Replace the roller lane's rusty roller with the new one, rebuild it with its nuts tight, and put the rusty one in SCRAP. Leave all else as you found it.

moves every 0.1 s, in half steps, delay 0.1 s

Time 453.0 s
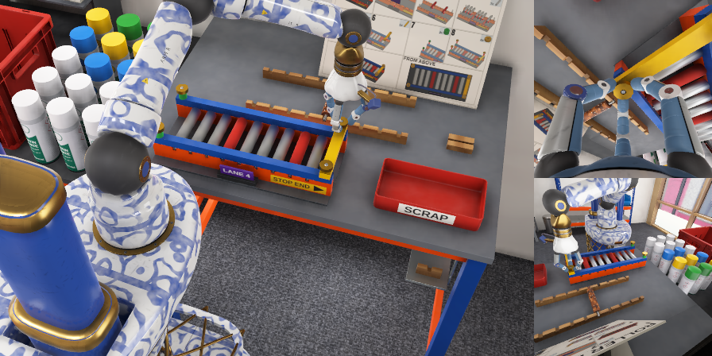C548 R540741506501600500401501486026t500480646i519511646m482510646e460659502

R500498500500424500500t500498500i502501500m498501500
R498498501500398500500t500495500i504503500m496503500e505482487
R500496500500386500500t500494500m496502500
R500496500500382500500m496502500
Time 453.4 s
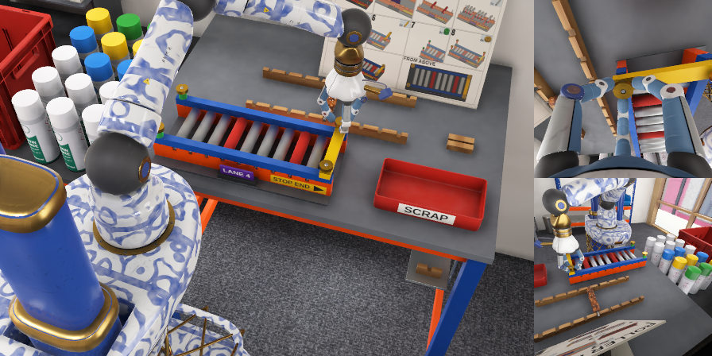C548 R540740506500600500422500437032t500476647i521512646m480512646e461655499

R500496500500384500500t500498500
R500498500500384500500
R500500500500382500500
R500500500501384502500e512480478
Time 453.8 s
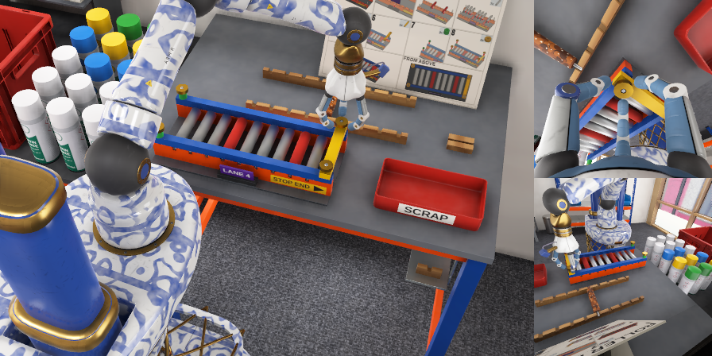C548 R540740506500600500497500400039t500472647i524514647m476514646e464650494

R500498500501384502500
R500500500500384500500
R502500499500384500500
R500498500501384502500
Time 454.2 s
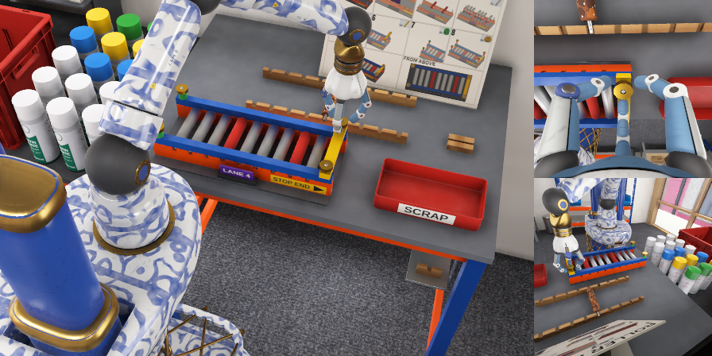C548 R540740506500600500574499433039t500472647i524514647m476514646e467645489

R500498500501382502500
R502498499500384500500e513486477
R500500500500384500500
R500500500501384502500
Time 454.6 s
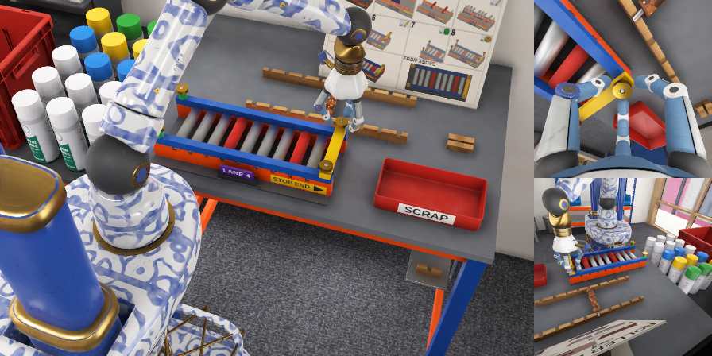C548 R540740506501600499599499513039t500472647i524514647m476514646e470642483

R500500500501382502500
R500498500501382502500
R500500500500384500500
R500500500500384500500e513494479
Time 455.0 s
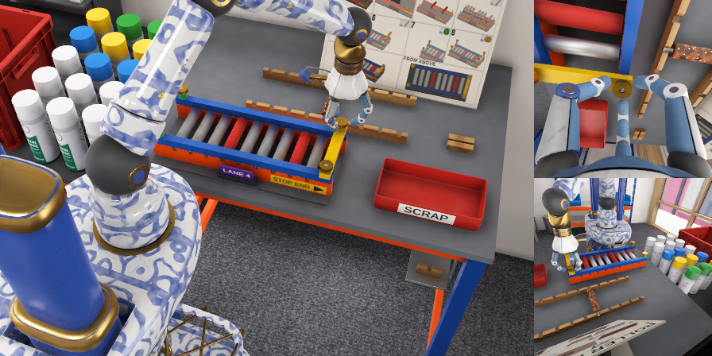C548 R540740506500600500563500578039t500472647i524514647m476514646e474639477

R500498500500384500500
R500498500501384502500
R499500498501384502500
R500500500500384500500
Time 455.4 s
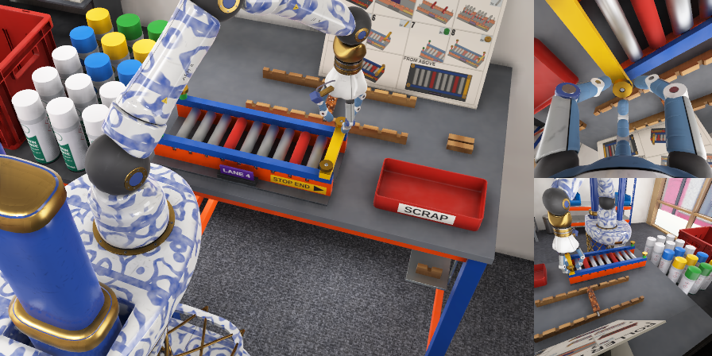C548 R540740506501600500482500598039t500472647i524514647m476514646e477638472

R500500500500384500500
R500500500500382500500
R502500499500384500500
R500500500501384502500e513500479
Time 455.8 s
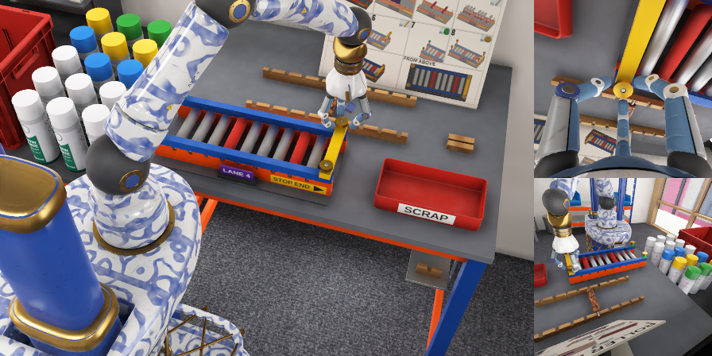C548 R540740506500600500408501540039t500472647i524514647m476514646e481637467

R500502500501384502500
R500504500500390500500e522504468
R500502500500428500500
R500500500500472500500
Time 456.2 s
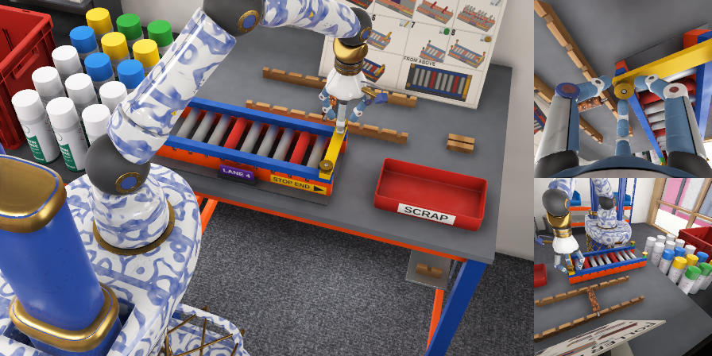C548 R540740506500600500406500467039t500472647i524514647m476514646e485638461

hold
hold
Rt500502500i498499500m501499500
Rt500505500i496498500m504498500
Rt500505500i496498500
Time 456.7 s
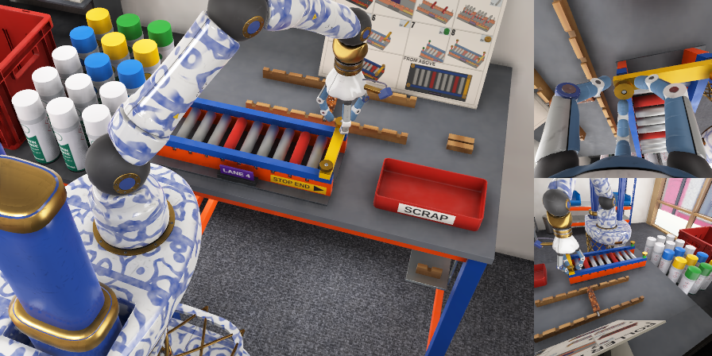C548 R540741506500600499415500447039t500473647i523514646m476514646e486638460

Rt500505500i496498500m504498500
Rt500505500i496497500m504498500
Rm504497500
Rt500502499i497498499m502498499
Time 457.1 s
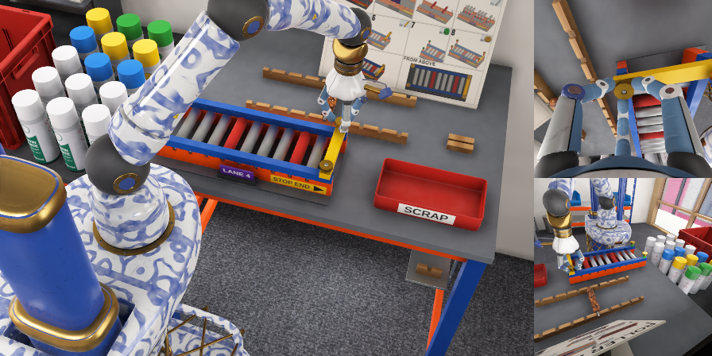C548 R540741506500600499415500447028t500479647i519511647m481512646e486638460

Rt500504497i493496496m505497497
R500500500500504500500t500506497i491495495m507496496
R500500500502542499500e504500492
R500498500502586499500t500505498
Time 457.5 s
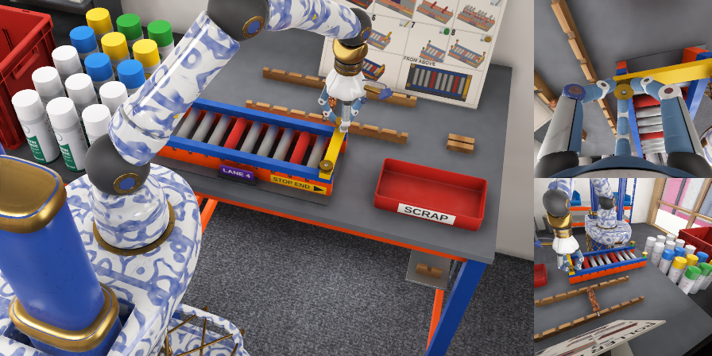C548 R540741506500600499413500451024t500480646i518510646m483510646e486638460

R500498500500608500500
R498500501500612500500t500506498i491495496m508495497
R498498501500614500500t500507497i489495495m508495496
R500498500500616500500t500508497i488495495m508495496
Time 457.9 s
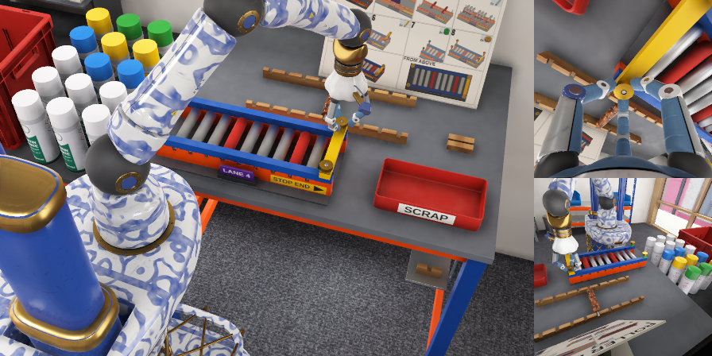C548 R540741506501600500401501517024t500480646i518510646m483510645e484638462

R500500500500614500500
R498500501500614500500
R498500501500614500500
R499498503498614501500
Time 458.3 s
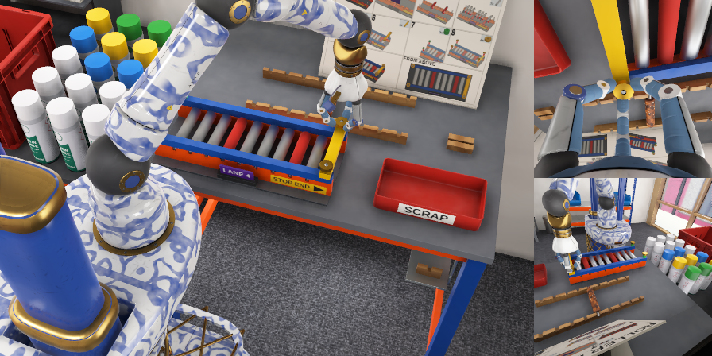C548 R540741505500600500447500585024t500480646i518510646m483509645e481637467

R499498503498614501500
R499500503499614498500
R499500503499614498500
R499500503500616500500
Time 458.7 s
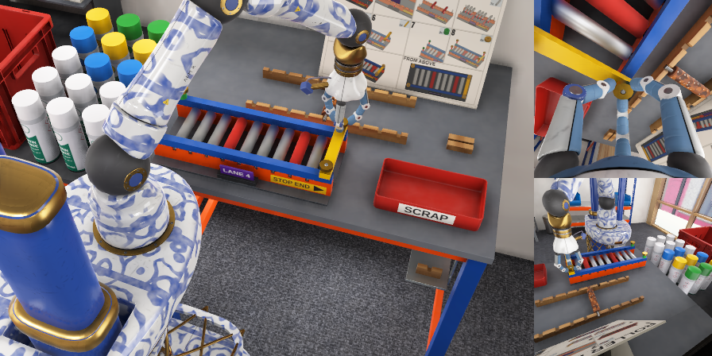C548 R540741505500600500539500592024t500480646i517509646m483509645e477638472

R501500502500614500500
R501500502499614498500e480510531
R501500502499614498500
R499500503500614500500t500509496i490495495m510497496
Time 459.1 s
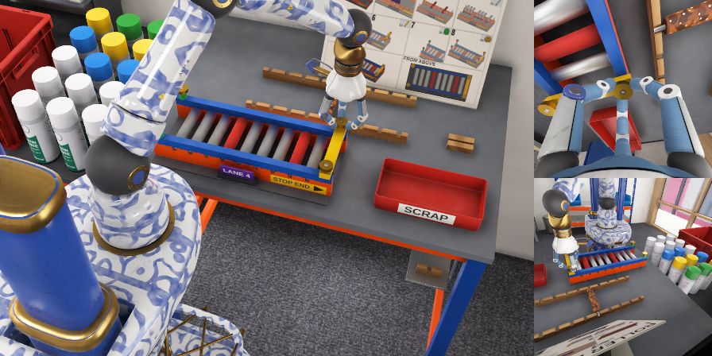C548 R540741506500600499595500532024t500480646i517510646m482509645e474640478

R500500500500614500500
R500500500499614498500
R501500502499614498500
R501500502499614498500
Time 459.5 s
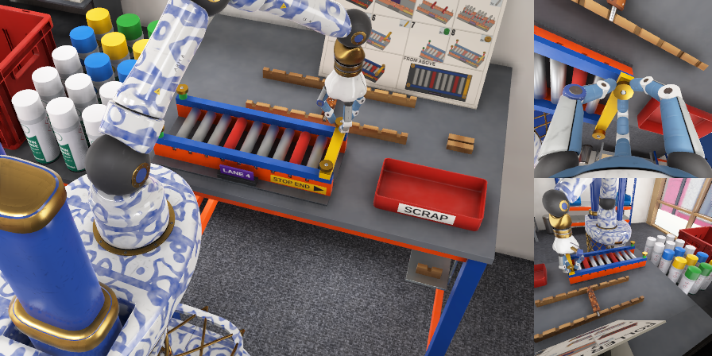C548 R540741506500600500587500451024t500481646i517510646m482510646e470642483

R500500500499614498500
R500500500499612498500e482520531
R502500499500614500500
R502500499500614500500
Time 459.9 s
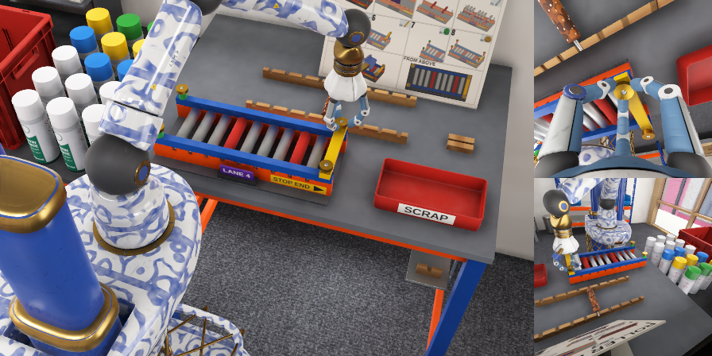C548 R540741506500600500532500405024t500481646i518510646m483510646e467646489

R499500498500614500500
R499500498499616498500
R499500498497614499500e484530530
R499500498498614501500e484536533
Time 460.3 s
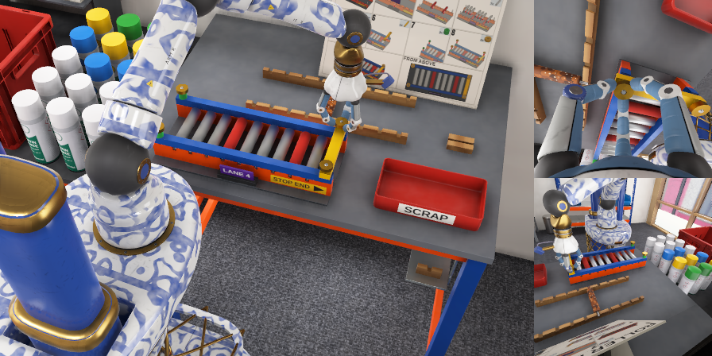C548 R540741506501600500441500419024t500481646i518510646m483510646e464650494

R499500498500614500500
R499500498500608500500e488530522
R499500498500570500500
R499500498500528500500
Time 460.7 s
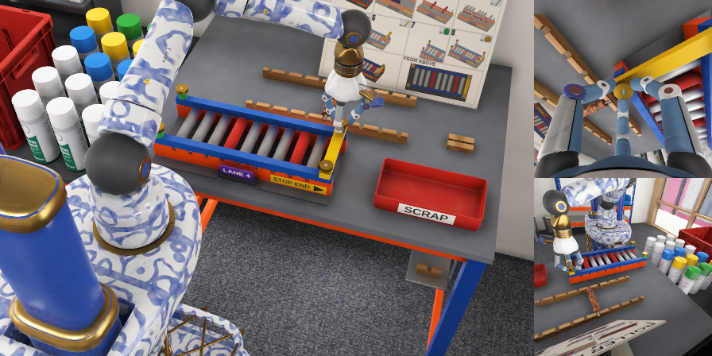C548 R540741506501600500402501478024t500480646i518509646m483510645e461657500

hold
hold
R498500501498492501500t500507497i491496496m507496497
R500500500498480501500t500503499i497498499m503499499
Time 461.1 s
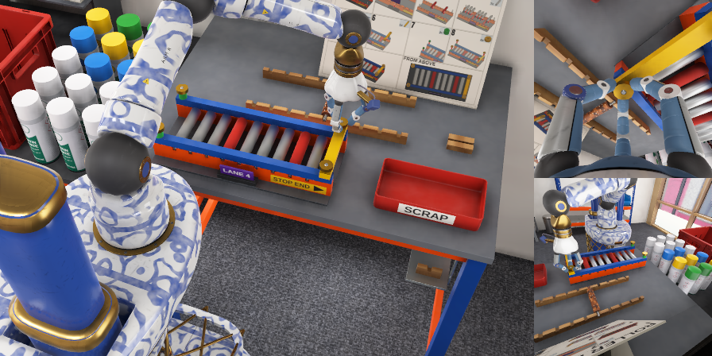C548 R540741506501600500400501491024t500480646i518509646m483510646e461658501

R500500500500464500500t500499500i501500500m500501500
R500498500500448500500i501500500m499501500
R500498500500420500500t500498500i502500500m499501500
R500496500500396500500t500498500i502500500m498502500e506478484
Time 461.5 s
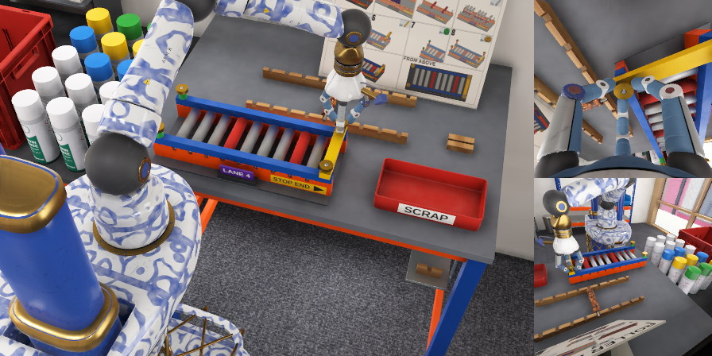C548 R540741506500600500406500467027t500479646i519511646m482510646e462656499

R500496500501384502500t500495500i504502500m497503500
R500496500501382502500t500495500m496503500
R500498500502382499500t500496500
R500498500502384499500i501501500m498501500e510478479
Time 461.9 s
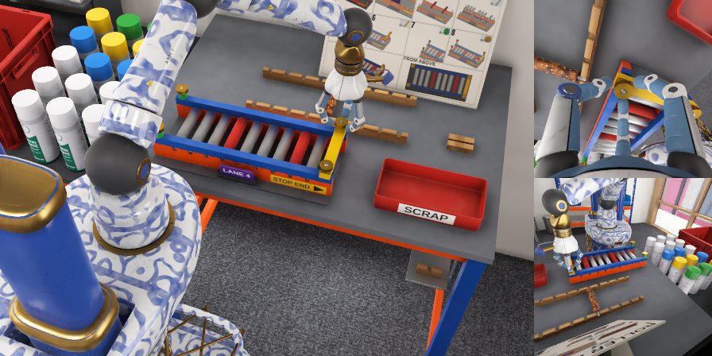C548 R540740506500600500469500405036t500474646i523513646m478513646e464651495

R500498500500384500500
R500500500500382500500
R499500498500382500500
R501498497501384502500
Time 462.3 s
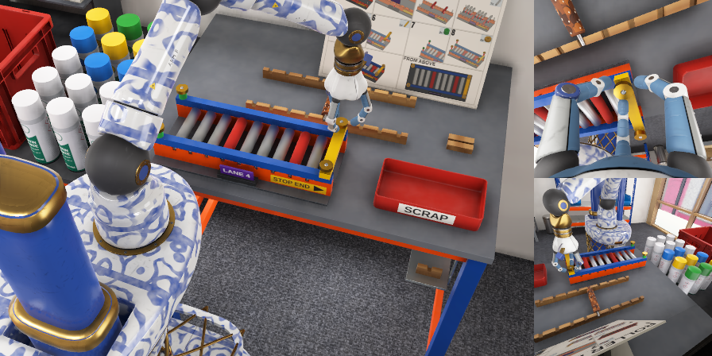C548 R540740506501600500543500410038t500473646i524513646m477514646e466646490

R500498500501382502500i500501500
R500500500500382500500
R500500500500384500500e513488479
R500498500501382502500
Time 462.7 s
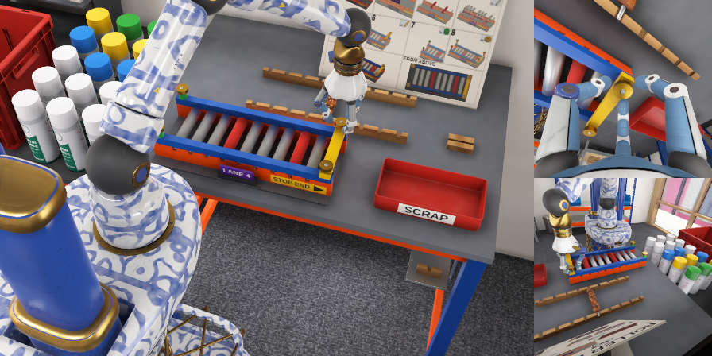C548 R540740506501600500597499474039t500473646i524514646m477514646e470642484

R500498500501382502500
R500500500500384500500
R500500500500384500500
R500500500500384500500
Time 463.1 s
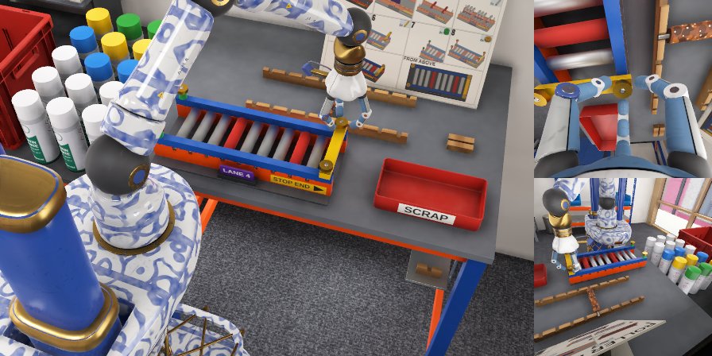C548 R540740506501600500576500566039t500473646i524514646m477514646e473639479

R502498499501382502500
R500498500501384502500
R500500500500382500500
R500500500500384500500
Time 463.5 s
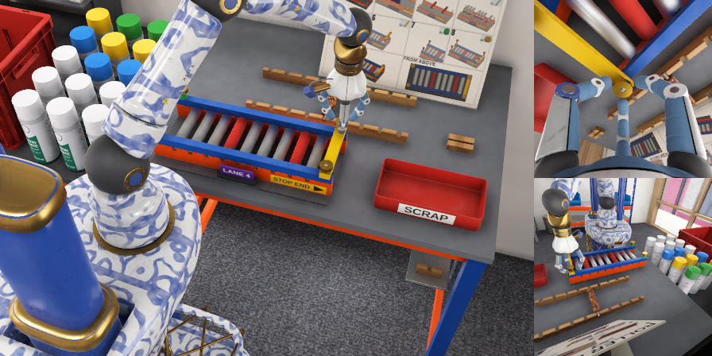C548 R540740506500600500499500600039t500473646i524514646m477514646e477638473

R500500500500382500500e513498479
R500498500500382500500
R498498501500384500500
R500498500501382502500
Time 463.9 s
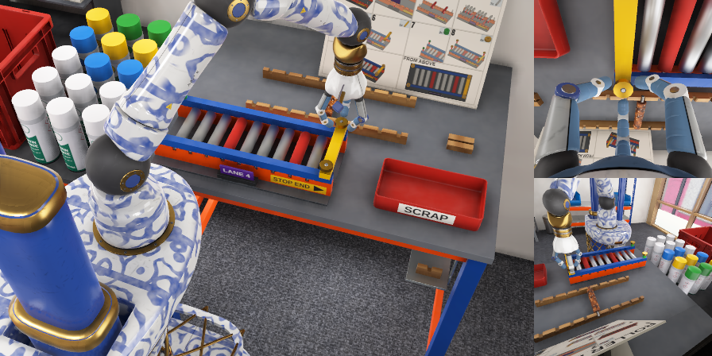C548 R540740506501600500430501571039t500473646i524514646m477514646e480637468

R500502500501384502500
R500502500500384500500
R499502498500382500500
R499504498500392500500
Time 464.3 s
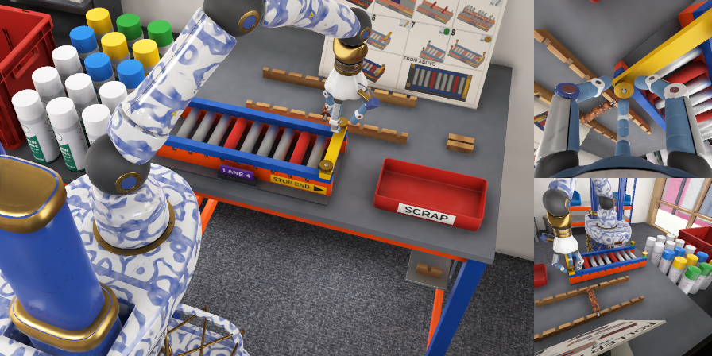C548 R540740506501600500402500482039t500473646i524514646m477514646e484638462

R500504500500430500500e518506476
hold
hold
R500498500501500502500
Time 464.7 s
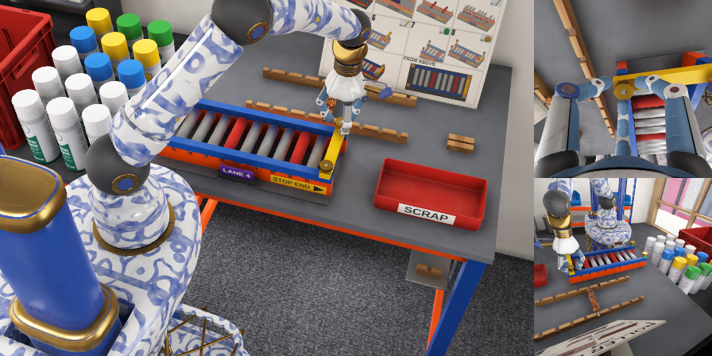C548 R540741506501600499417500444039t500473646i524514646m477514646e487639458

hold
hold
Rt500502500i498498500m501499500
Rt500504500i496497500m503498500
hold
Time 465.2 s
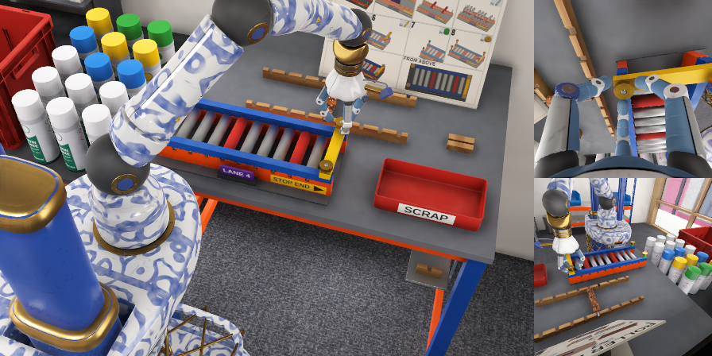C548 R540741506500600500418500443038t500473646i523514646m477514646e488639458

Rt500504500i496498500m503498500
Rt500504500i496498500m503498500
Rt500504501i499499500m503498501
R500500500i501500500m503498501
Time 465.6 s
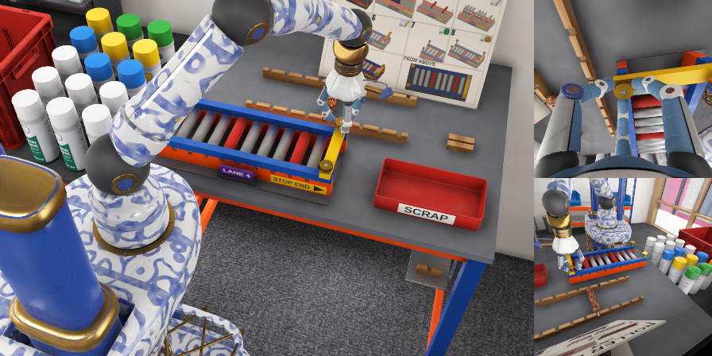C548 R540741506500600500417500444029t500478646i520511647m480512646e488639458

Rt500502499i494497498m504498499
Rt500506496i488493494m509495495
Rt500507496i487492494m510494494
R500500500500508500500t500509496i486492493m511493493
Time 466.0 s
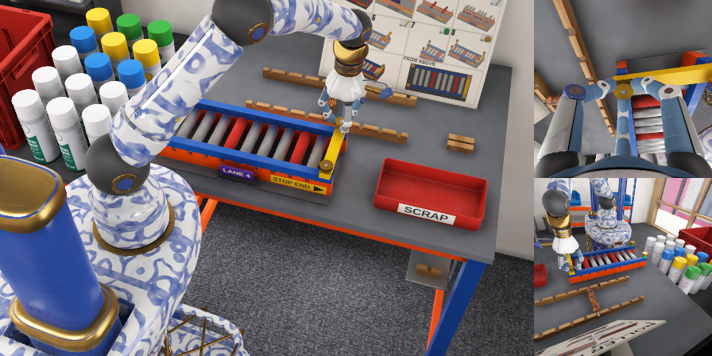C548 R540741506500600500417500444024t500481646i518510646m482510646e488639458

R500498500499550498500t500509496i486492493m512493493e499498498
R501498502499594498500i485492493
R501498502502616499500t500510495i484492492m513492493
R501498502502620499500t500512495i482491491m515490492
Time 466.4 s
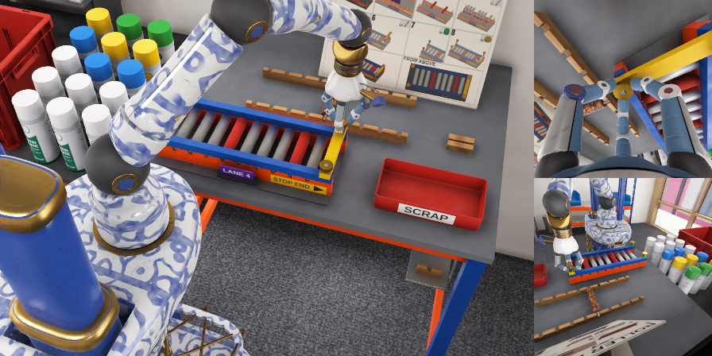C548 R540741506500600500401500486024t500481645i518510646m483511645e487638459

R500498500500620500500t500513494i480489489m516489491
R501498502500622500500
R501498502499622498500
R501498502499620498500i480490489
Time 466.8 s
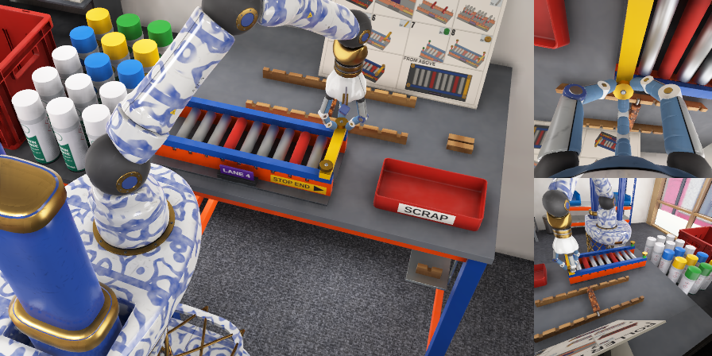C548 R540741506500600500420500560023t500481645i518510646m484510645e483638463

R501500502500620500500
R500500500500622500500
R501498502500622500500
R501498502500622500500
